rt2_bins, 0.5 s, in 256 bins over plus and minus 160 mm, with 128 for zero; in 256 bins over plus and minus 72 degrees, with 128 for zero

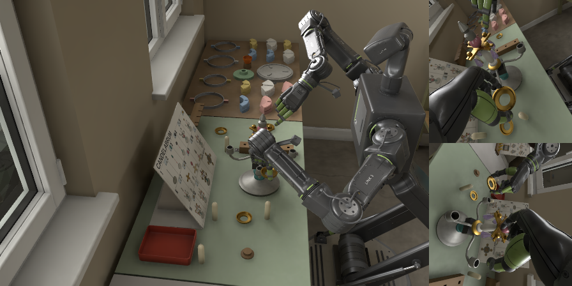R 372 6 277, 48 -18 -86, 37 93 1, 47, tips 15 4 123, 14 89 124, 6 44 74, -10 40 66, -22 39 60. L 409 222 200, -15 -3 -99, -17 99 0, 35, tips 15 -12 125, 15 -79 125, 6 -45 63, -10 -42 56, -22 -42 51. Base. Camera 418 1376 1106, 12 -81 -57, -99 -14 -2

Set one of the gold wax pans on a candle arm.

0 128 127 128 128 128 128 130 128 128 128 128 128 128 128 128 128 128 128 128 128 128 128 161 87 124 129 128 128 203 128 128 128 128 128 128 128 128 128 128 128 128 128 128 128 128 128 128
